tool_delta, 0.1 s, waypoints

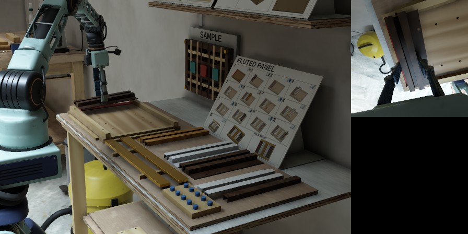R -295 473 1866, 5 100 3, 49 0 -87, 53. Base. Camera 1418, 0 29 96, 100 0 0

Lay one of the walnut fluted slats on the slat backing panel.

R507498509500499500487 B500499500
